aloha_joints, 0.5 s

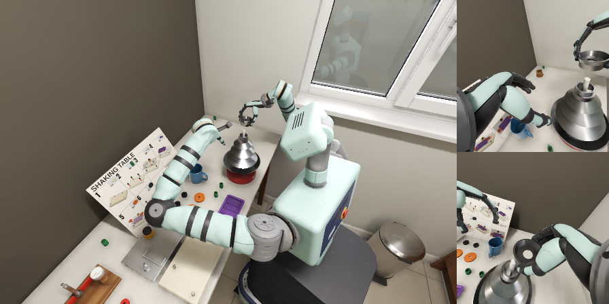R joints 71 50 -3 124 122 -134 120, 467 -143 338, 3 48 -88, 100 6 6, 40, tips 13 8 104, 18 63 105, 3 60 105. L joints 92 55 -44 113 104 -83 98, 489 7 314, -13 -51 -85, -96 29 -3, 61, tips 13 -2 105, 18 -76 106, 4 -76 105. Torso joints 186. Base. Camera -19 501 898, 49 -54 -69, -73 -68 0
[1.608, 0.966, -0.773, 1.976, 1.823, -1.451, 1.707, 0.76, 0.013, -0.002, 0.105, 0.018, -0.076, 0.106, 0.004, -0.076, 0.105, 1.235, 0.869, -0.060, 2.168, 2.126, -2.339, 2.093, 0.50, 0.013, 0.008, 0.104, 0.018, 0.063, 0.105, 0.003, 0.060, 0.105, 0.186, 0.000, 0.000, 0.000]

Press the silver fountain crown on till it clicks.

[1.612, 0.968, -0.772, 1.977, 1.827, -1.453, 1.709, 0.76, 0.013, -0.002, 0.105, 0.018, -0.076, 0.105, 0.004, -0.076, 0.105, 1.193, 0.798, -0.076, 2.211, 2.085, -2.314, 2.043, 0.33, 0.013, 0.033, 0.100, 0.017, 0.048, 0.102, 0.004, 0.049, 0.102, 0.185, 0.000, 0.000, 0.000]
